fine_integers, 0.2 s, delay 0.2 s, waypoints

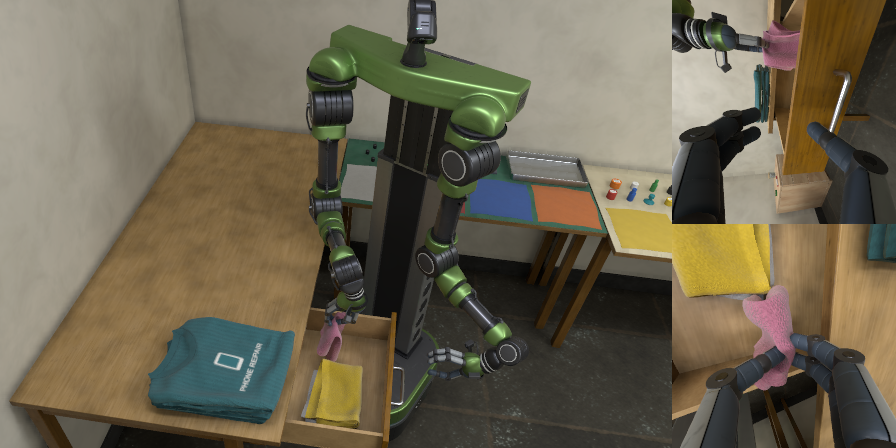R 332 10 789, 19 -34 -92, 45 -80 39, 2, tips 0 -6 141, 12 14 146, -12 12 146. L 278 329 772, 49 -85 -17, -8 15 -98, 51, tips 0 34 145, 12 -33 147, -12 -33 146. Base. Camera 1240 583 2113, -64 -42 -65, -58 81 5
33236,986,78926,26547,6987,1399,225,0,-649,14128,1151,1411,14605,-1151,1159,14560,27787,32853,77175,-5628,21050,-17669,5062,0,3445,14525,1151,-3343,14654,-1152,-3312,14604,0,0,0

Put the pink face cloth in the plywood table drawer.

34001,-1401,75858,26352,6938,1501,0,0,852,13359,1151,-388,13805,-1151,-365,13842,27793,32822,77135,-5520,21160,-17639,5100,0,3418,14522,1152,-3398,14680,-1151,-3345,14608,22,3,11
